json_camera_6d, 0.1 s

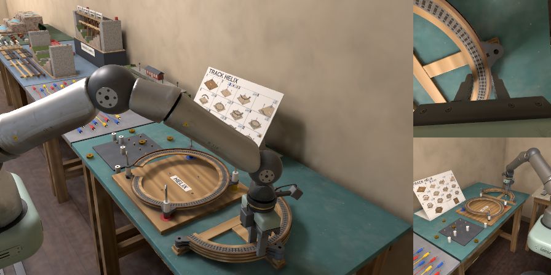R 124 266 901, -2 90 44, 35 42 -84, 35. Base. Camera 691, 3 -89 -45
{"arm": {"position": [0.124, 0.266, 0.901], "rotation": [0.937, -0.138, 0.321, 0.348, 0.423, -0.837], "gripper": 0.035}, "base": [0.000, 0.000, 0.000]}

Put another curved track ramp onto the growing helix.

{"arm": {"position": [0.124, 0.247, 0.892], "rotation": [0.937, -0.138, 0.321, 0.349, 0.423, -0.837], "gripper": 0.000}, "base": [0.000, 0.000, 0.000]}
